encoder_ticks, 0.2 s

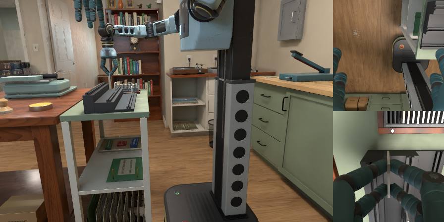R joints 82 59 -86 102 -94 88 43, 480 -267 928, 0 1 -100, -100 0 0, 0, tips 19 -6 130, 19 7 130, -19 6 130, -19 -6 130. L joints 121 60 -100 105 -71 103 -44, 438 269 1114, 0 0 -100, 0 -100 0, 112, tips 19 66 131, 19 -66 131, -19 -66 131, -19 66 131. Torso joints 694. Base. Camera 293 964 1005, -9 -97 -24, -99 10 -2
2984,2717,1068,3207,975,3044,2536,0,19,-6,130,19,7,130,-19,6,130,-19,-6,130,3422,2736,914,3244,1242,3215,1542,112,19,66,131,19,-66,131,-19,-66,131,-19,66,131,694,0,0,2048

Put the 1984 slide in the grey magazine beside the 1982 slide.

2958,2819,1067,3209,970,3018,2438,0,19,15,117,19,-25,107,-19,-27,106,-19,27,106,3422,2736,914,3244,1242,3215,1542,112,19,66,131,19,-66,131,-19,-66,131,-19,66,131,694,0,0,2048
